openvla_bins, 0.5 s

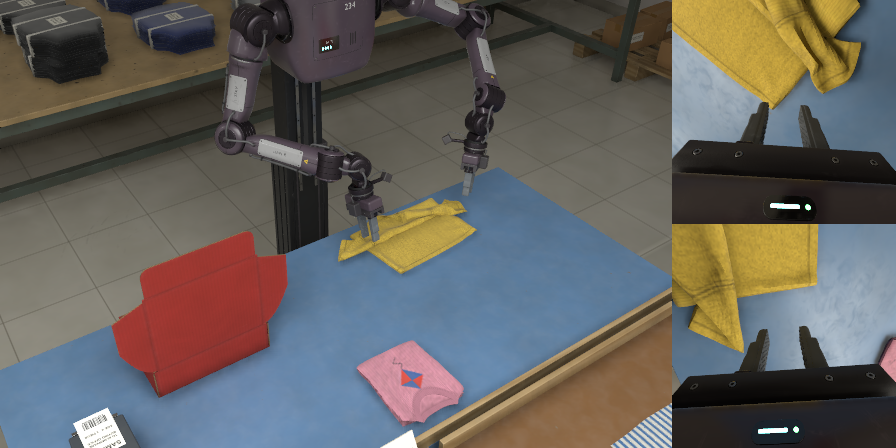R 96 30 2040, 19 89 42, 59 23 -77, 36. L 398 -103 2212, -11 93 34, 35 -29 89, 36. Base. Camera 1350, -1 -80 -60

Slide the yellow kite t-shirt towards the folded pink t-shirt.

149 138 129 140 117 135 84 128 143 123 148 74 91 83 128 128 128
